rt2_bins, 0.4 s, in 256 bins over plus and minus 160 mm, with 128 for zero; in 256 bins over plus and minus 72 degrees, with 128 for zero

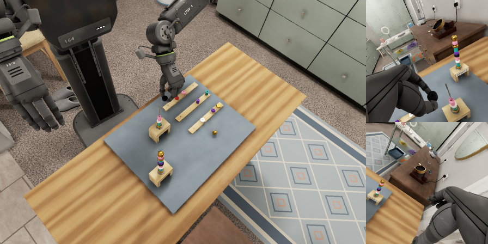R 499 -218 447, 0 0 -100, 100 0 0, 81, tips 13 -10 103, 18 89 104, 3 90 105, -11 90 102, -24 88 86. L 490 90 222, 4 -30 -95, -99 -15 0, 8, tips 13 -24 105, 13 -51 105, 5 -37 56, -8 -35 50, -18 -34 46. Base. Camera 873 -192 892, -36 35 -87, 61 79 7

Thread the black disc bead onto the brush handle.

0 128 127 128 128 128 128 0 128 128 128 128 128 128 128 128 128 128 128 128 128 128 128 133 109 130 128 128 128 255 128 128 128 128 128 128 128 128 128 128 128 128 128 128 128 128 128 128
